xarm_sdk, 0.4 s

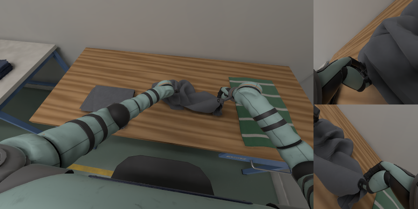R 509 -264 922, 0 0 -100, 100 8 0, 0, tips 13 36 103, 16 49 105, 3 48 105. L 576 67 815, 0 1 -100, -86 -52 0, 8, tips 14 -34 101, 18 -51 103, 4 -57 104. Base. Head 8 55. Camera 80 8 1474, 54 8 -84, 14 -99 -1
right.set_servo_cartesian([509.3, -264.1, 922.4, 180.0, 0.0, 94.3])
right.set_gripper_position(3)
right.move_thumb(13.3, 35.7, 102.7)
right.move_index(16.2, 48.7, 105.3)
right.move_middle(3.2, 48.3, 104.6)
left.set_servo_cartesian([576.0, 66.6, 815.0, -179.8, 0.3, -58.8])
left.set_gripper_position(81)
left.move_thumb(14.0, -33.5, 100.7)
left.move_index(17.6, -50.8, 102.8)
left.move_middle(3.7, -56.7, 103.8)
base.move(0.0, 0.0, 0.0)
head.move(8.0, 55.1)

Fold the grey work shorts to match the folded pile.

right.set_servo_cartesian([509.2, -264.1, 922.7, 180.0, 0.0, 94.3])
right.set_gripper_position(0)
right.move_thumb(16.7, 60.5, 89.3)
right.move_index(16.7, 27.6, 95.1)
right.move_middle(3.9, 39.0, 100.1)
left.set_servo_cartesian([575.1, 67.4, 814.0, -179.9, 0.3, -58.8])
left.set_gripper_position(419)
left.move_thumb(12.5, -13.0, 104.2)
left.move_index(17.6, -67.7, 106.0)
left.move_middle(3.7, -64.7, 105.8)
base.move(0.0, 0.1, 0.0)
